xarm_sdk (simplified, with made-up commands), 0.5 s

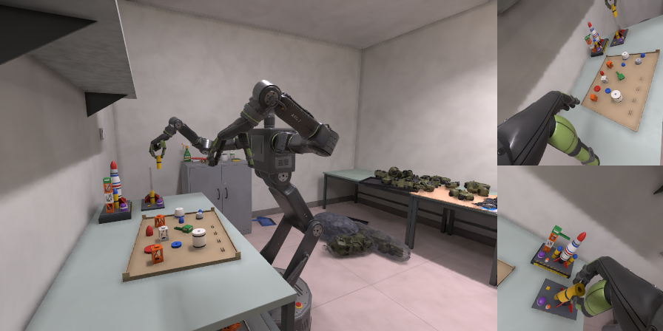R 605 -299 314, 1 1 -100, 98 -18 1, 18, tips 14 29 124, 25 62 126, 6 63 125, -10 43 56, -22 42 51. L 442 501 364, 1 -1 -100, -76 65 -1, 96, tips 15 12 123, 21 -106 124, 4 -106 125, -13 -107 122, -28 -104 102. Base. Camera 686 1138 459, -42 -90 -15, -91 42 0
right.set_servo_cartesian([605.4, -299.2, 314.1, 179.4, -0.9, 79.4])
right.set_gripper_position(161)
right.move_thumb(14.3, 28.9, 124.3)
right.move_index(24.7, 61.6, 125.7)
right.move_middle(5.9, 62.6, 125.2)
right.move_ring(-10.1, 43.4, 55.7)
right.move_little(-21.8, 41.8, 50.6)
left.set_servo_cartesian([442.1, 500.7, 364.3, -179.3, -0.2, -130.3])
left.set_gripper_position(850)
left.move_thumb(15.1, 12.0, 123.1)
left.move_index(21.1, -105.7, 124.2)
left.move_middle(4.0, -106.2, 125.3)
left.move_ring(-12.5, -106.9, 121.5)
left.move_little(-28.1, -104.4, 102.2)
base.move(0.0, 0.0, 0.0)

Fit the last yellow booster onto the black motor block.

right.set_servo_cartesian([637.7, -401.6, 337.2, 179.0, -0.7, 61.8])
right.set_gripper_position(29)
right.move_thumb(17.4, 49.8, 118.4)
right.move_index(22.3, 49.5, 121.7)
right.move_middle(5.9, 53.6, 121.2)
right.move_ring(-10.2, 43.7, 55.5)
right.move_little(-21.4, 41.8, 50.5)
left.set_servo_cartesian([442.1, 500.5, 364.5, -179.2, -0.2, -130.4])
base.move(0.0, -0.1, 0.0)
